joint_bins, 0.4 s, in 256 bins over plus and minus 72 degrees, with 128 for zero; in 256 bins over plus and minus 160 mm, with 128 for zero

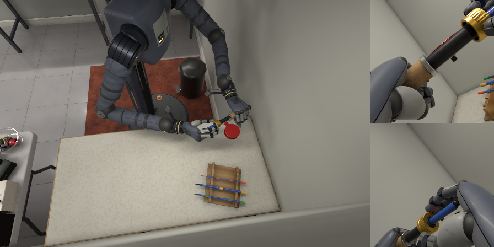R joints -24 26 7 119 37 11 61, 482 -288 247, 77 64 5, 58 -72 39, 34, tips 14 25 124, 24 73 125, 6 75 125, -10 42 56, -22 41 52. L joints 52 3 -74 78 -11 -23 63, 590 -227 191, 46 -53 -71, -48 53 -70, 0, tips 14 -61 112, 21 -41 67, 4 -39 65, -10 -35 63, -20 -30 57. Torso joints 751. Base. Camera 495 -699 1032, -15 42 -90, 93 36 2

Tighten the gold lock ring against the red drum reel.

142 141 114 98 98 185 127 99 129 126 128 128 128 128 128 127 128 128 126 133 129 127 132 133 129 123 129 137 125 127 0 128 128 128 128 128 128 128 128 128 128 128 128 128 128 128 127 128 128 128
